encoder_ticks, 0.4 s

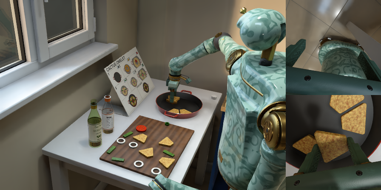R joints 35 93 -67 80 117 -61 16, 289 -648 832, -1 0 -100, 27 96 -1, 55. L joints 7 -2 -12 98 40 -122 53, 377 165 709, 0 0 -100, 0 -100 0, 110. Torso joints 336. Base. Camera 442 931 1662, 1 -89 -46, -100 -4 4
2446,3110,1281,2962,3385,1350,2231,55,2130,2020,1916,3160,2501,659,2655,110,336,0,0,2048

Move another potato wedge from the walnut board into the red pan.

2402,3102,1211,2796,3552,1418,2024,52,2130,2020,1916,3160,2500,659,2655,110,336,0,0,2048
